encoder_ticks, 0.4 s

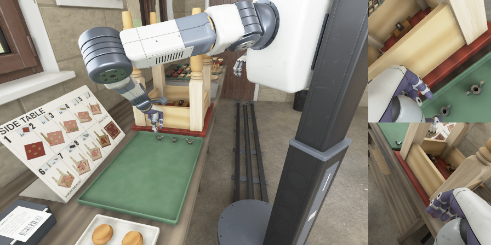R joints 30 49 -21 96 94 -91 -53, 477 -277 965, -12 7 -99, 17 98 5, 60, tips 15 9 124, 21 84 125, 4 85 126, -13 85 122, -28 87 109. L joints 58 80 -96 107 99 -27 -38, 407 345 828, -8 2 -100, -63 77 6, 17, tips 15 -24 125, 15 -70 126, 6 -43 74, -10 -40 66, -21 -39 59. Torso joints 755. Base. Camera -342 644 1284, 76 -45 -47, -52 -85 -3
2388,2610,1814,3138,3115,1011,1445,60,15,9,124,21,84,125,4,85,126,-13,85,122,-28,87,109,2707,2959,955,3261,3173,1740,1611,17,15,-24,125,15,-70,126,6,-43,74,-10,-40,66,-21,-39,59,755,0,0,2048

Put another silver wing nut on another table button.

2389,2609,1814,3138,3114,1010,1445,60,15,9,124,21,84,125,4,84,126,-13,86,122,-28,87,109,2673,2970,952,3266,3209,1818,1538,17,15,-24,125,15,-70,126,6,-44,74,-10,-40,66,-21,-39,59,755,0,0,2048
